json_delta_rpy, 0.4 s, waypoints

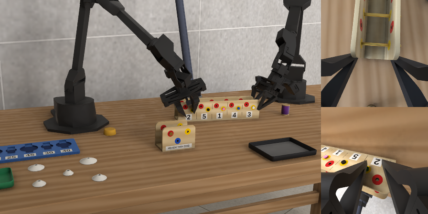R 198 -113 40, -31 43 -85, -23 -90 -37, 28. L 222 157 41, -11 -47 -87, -97 24 -1, 60. Camera 1323 -754 404, -87 41 -26, 43 91 1

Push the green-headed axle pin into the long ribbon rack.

{"right": {"position": {"x": -2.5, "y": -0.2, "z": -0.2}, "rotation": {"roll": 0.2, "pitch": -0.3, "yaw": -0.3}}, "left": {"position": {"x": 0.0, "y": -0.1, "z": 0.0}, "rotation": {"roll": 0.0, "pitch": -0.1, "yaw": -0.2}, "grip": 0.75}}
